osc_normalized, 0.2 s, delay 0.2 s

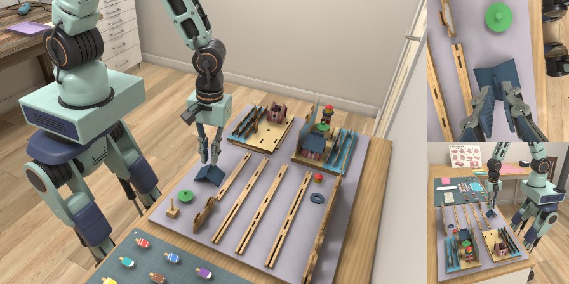R 389 48 92, 0 0 -100, -99 -12 0, 14. Base. Camera 718 -564 662, -37 71 -60, 88 47 1

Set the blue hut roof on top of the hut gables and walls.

[0.003, -0.005, -0.047, 0.000, 0.000, 0.000, 0.74, 0.000, 0.000, 0.000]
